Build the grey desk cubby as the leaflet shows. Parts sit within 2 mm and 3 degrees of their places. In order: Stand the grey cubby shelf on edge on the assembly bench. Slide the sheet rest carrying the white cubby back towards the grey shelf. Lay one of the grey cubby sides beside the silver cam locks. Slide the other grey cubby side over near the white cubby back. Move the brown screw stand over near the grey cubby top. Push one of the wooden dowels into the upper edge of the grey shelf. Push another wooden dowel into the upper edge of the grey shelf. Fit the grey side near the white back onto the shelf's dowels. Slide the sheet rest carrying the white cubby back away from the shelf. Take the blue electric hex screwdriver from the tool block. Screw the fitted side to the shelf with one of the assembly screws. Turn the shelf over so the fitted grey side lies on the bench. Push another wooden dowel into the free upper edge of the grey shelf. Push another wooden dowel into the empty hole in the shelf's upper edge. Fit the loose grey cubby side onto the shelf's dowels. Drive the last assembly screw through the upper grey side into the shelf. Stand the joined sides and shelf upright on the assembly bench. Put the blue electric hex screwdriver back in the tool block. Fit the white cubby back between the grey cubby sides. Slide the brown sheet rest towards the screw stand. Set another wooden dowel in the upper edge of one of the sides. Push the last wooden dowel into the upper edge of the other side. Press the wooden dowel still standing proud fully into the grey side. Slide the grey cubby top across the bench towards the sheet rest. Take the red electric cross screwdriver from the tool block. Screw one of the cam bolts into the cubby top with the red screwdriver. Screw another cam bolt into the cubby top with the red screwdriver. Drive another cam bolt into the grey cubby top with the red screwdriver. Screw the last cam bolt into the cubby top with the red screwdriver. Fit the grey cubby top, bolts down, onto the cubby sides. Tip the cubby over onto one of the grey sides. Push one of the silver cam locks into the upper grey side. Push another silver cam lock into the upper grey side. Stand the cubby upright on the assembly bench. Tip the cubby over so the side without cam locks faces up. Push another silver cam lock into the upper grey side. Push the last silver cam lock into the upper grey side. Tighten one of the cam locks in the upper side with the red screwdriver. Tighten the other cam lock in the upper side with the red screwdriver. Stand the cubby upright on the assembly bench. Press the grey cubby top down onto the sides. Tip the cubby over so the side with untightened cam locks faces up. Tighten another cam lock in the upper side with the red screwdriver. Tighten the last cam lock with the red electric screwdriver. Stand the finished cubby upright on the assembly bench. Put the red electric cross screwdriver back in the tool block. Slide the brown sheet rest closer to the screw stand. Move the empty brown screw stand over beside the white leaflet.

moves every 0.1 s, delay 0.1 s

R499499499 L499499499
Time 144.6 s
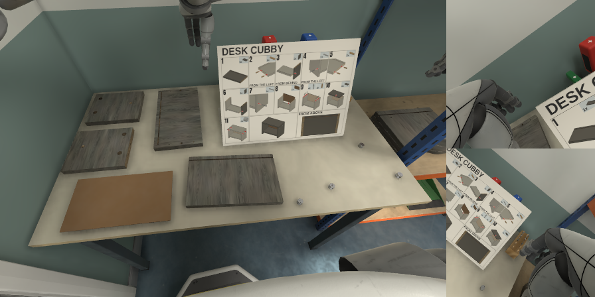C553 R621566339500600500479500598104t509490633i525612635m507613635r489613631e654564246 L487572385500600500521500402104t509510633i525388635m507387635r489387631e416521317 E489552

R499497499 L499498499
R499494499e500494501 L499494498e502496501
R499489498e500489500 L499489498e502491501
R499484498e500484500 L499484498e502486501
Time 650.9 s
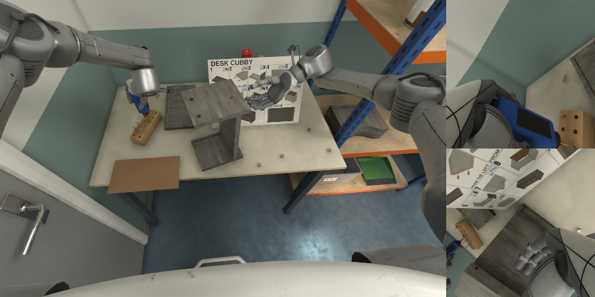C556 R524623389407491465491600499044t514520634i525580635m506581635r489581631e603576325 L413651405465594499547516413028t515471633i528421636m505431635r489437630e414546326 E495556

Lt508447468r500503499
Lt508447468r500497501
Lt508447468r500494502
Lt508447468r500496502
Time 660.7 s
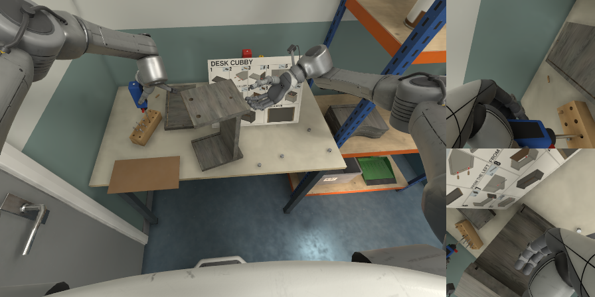C556 R524623389407491465491600499044t514520634i525580635m506581635r489581631e603576325 L417644408446583491516499401035t514478634i526427636m507426635r488426631e419543327 E495556

L499480499t508440468
L496483500500498500500t508440468
L493487501500496500500t508440468
L491492501500494500500t508440468
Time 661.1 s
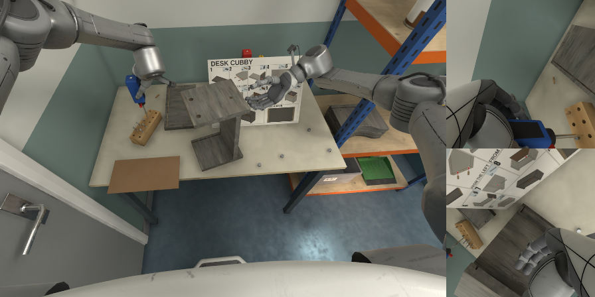C556 R524623389407491465491600499044t514520634i525580635m506581635r489581631e603576326 L417637408446584490517500401035t514478634i526427636m507426635r488426631e418538327 E495556

L490495502500493499500t508440468
L490497502500493499500t508440468
L490497502500493500500t508440468
L490497502500494500500t508440468
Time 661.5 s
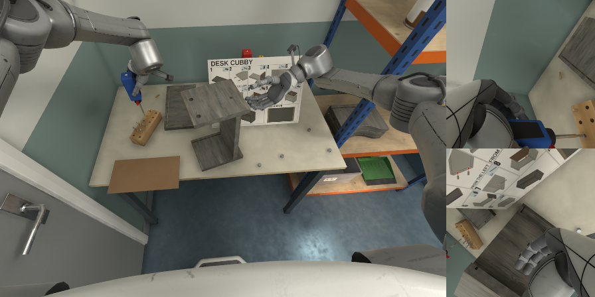C556 R524623389407491465491600499044t514520634i525580635m506581635r489581631e603576325 L413636409448584485526499404035t514478634i526427636m507426635r488426631e417540327 E495556

L491497501501494500500t508440468
L493498500501496500500t508440468
L497498499t508440468
Lt508440468
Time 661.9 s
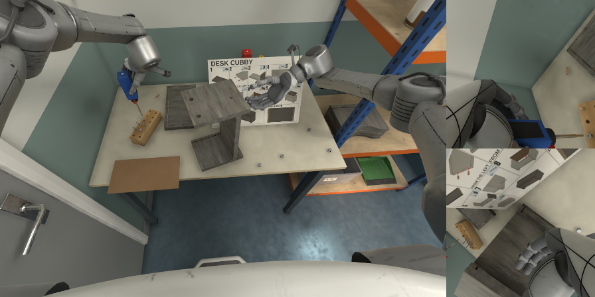C556 R524623389407491465491600499044t514520634i525580635m506581635r489581631e603576325 L410635410449584481534499406035t514478634i526427636m507426635r488426631e418542327 E495556

Lt508440468
Lt508440468
Lt508440468
Lt508440468
Lt508440468
Lt508440468
Lt508440468
Lt508440468
Lt508440468
L500498498t508440468r501510497
L500503498500499499500t508440468
L500508497499499499500t508440468
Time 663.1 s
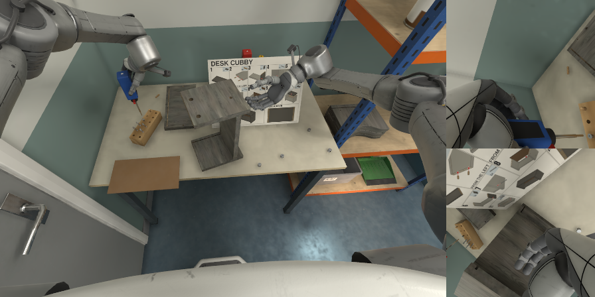C556 R524623389407491465491600499044t514520634i525580635m506581635r489581631e603576325 L409635410449584481534500406035t514478634i526427636m507426635r489426631e418542327 E495556

L500510497t508440468r500509497
L500508498t508440468
L499504498t508440468
L500500498t508440468
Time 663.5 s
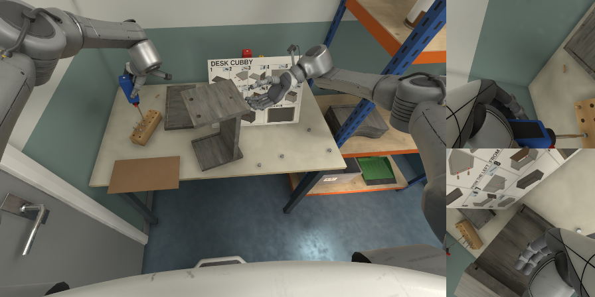C556 R524623389407491465491600499044t514520634i525580635m506581635r489581631e603576325 L409640410450584480535498406035t514478634i526427636m507426635r489426631e419546327 E495556

L500499498t508440468
L500500498t508440468
L500501498t508440468
L500502498t508440468
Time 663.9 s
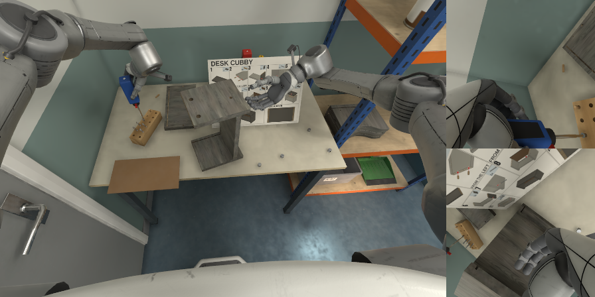C556 R524623389407491465491600499044t514520634i525580635m506581635r489581631e603576325 L409641410450584480535498406035t514478634i526427636m507426635r489426631e419547327 E495556

L500502498t508440468
L500501498t508440468
L500501498t508440467
L500502498t508440467
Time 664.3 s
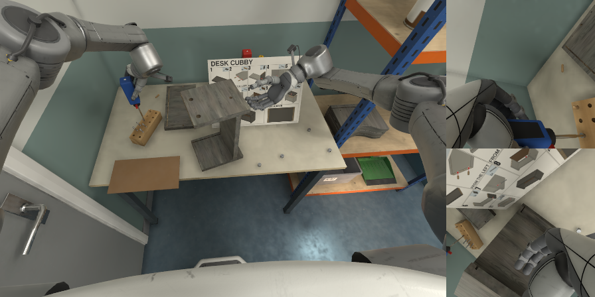C556 R524623389407491465491600499044t514520634i525580635m506581635r489581631e603576326 L410642410450584480535498406035t514478634i526427636m507426635r489426631e419548328 E495556

L499502498t508440467
Lt508440467r500509498
Lt508440467
L499502497t508440467
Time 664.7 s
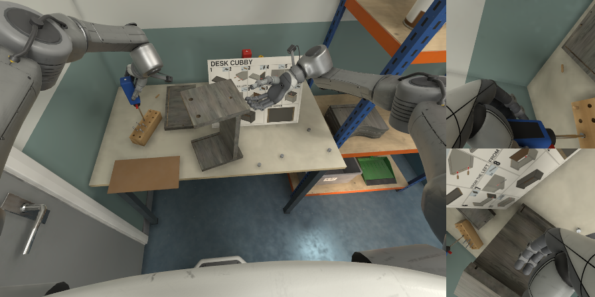C556 R524623389407491465491600499044t514520634i525580635m506581635r489581631e603576326 L409642411450584480535498406035t514478634i526427636m507426635r489426631e420548328 E495556

Lt508440468
Lt508440468
Lt508440467
Lt508440467
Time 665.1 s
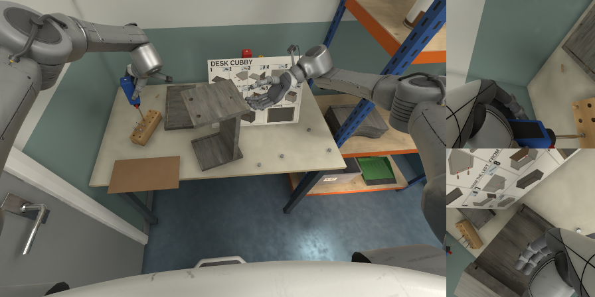C556 R524623389407491465491600499044t514520634i525580635m506581635r489581631e603576326 L409642411450584480535498406035t514478634i526427636m507426635r489426631e420548328 E495556

Lt508440467
Lt508440467
Lt508440467
Lt508440467
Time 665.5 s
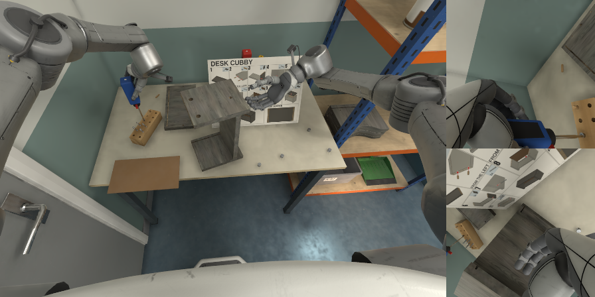C556 R524623389407491465491600499044t514520634i525580635m506581635r489581631e603576326 L409642410450584480535498406035t514478634i526427636m507426635r489426631e420548328 E495556

Lt508440467
Lt508440467
Lt508440467
Lt508440467
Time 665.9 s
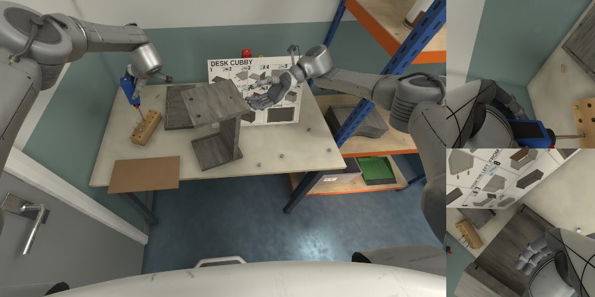C556 R524623389407491465491600499044t514520634i525580635m506581635r489581631e603576326 L409642410450584480535498406035t514478634i526427636m507426635r489426631e420548328 E495556

Lt508440467
Lt508440467
Lt508440467
Lt508440467
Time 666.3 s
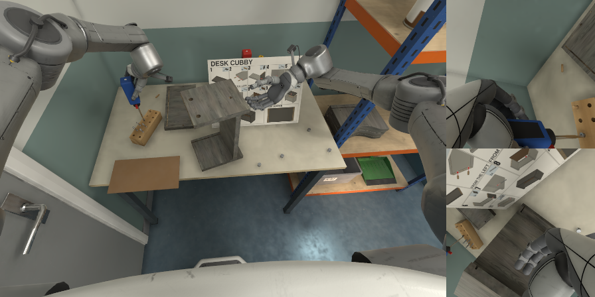C556 R524623389407491465491600499044t514520634i525580635m506581635r489581631e603576326 L409642410450584480535498406035t514478634i526427636m507426635r489426631e420548328 E495556

Lt508440467
Lt508440467
Lt508440467
Lt508440467
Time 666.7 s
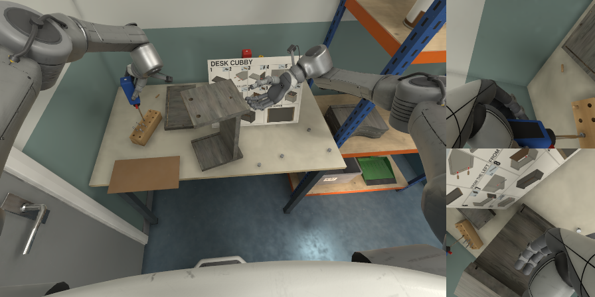C556 R524623389407491465491600499044t514520634i525580635m506581635r489581631e603576326 L409642410450584480535498406035t514478634i526427636m507426635r489426631e420548328 E495556

Lt508440467
Lt508440467
L498502497501500499500t508440467
L498501497t508440467
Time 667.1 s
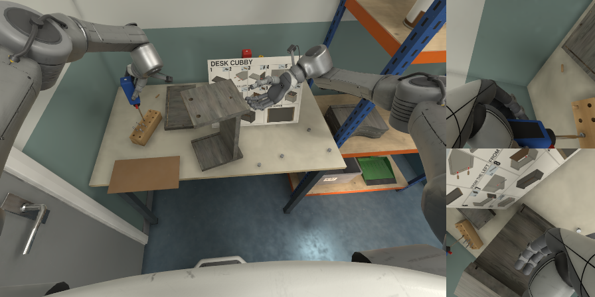C556 R524623389407491465491600499044t514520634i525580635m506581635r489581631e603576326 L409642410450584480535498406035t514478634i526427636m507426635r489426631e420548328 E495556

L498499497501500499500t508440467
L498497497t508440467
L498496498t508440467
Lt508440467
